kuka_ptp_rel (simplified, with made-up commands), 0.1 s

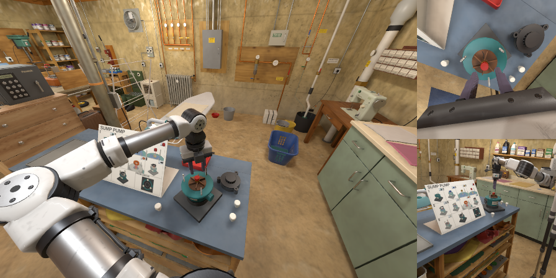R joints -67 105 79 118 72 92 -72, 653 42 200, 1 -1 -100, 35 -94 1, 38. Torso joints 670. Base. Camera 257 0 628, 82 -1 -57, -1 -100 0

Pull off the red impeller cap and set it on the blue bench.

PTP_REL {A1 -0.31, A2 -0.09, A3 0.06, A4 0.28, A5 0.13, A6 -0.12, A7 0.06}
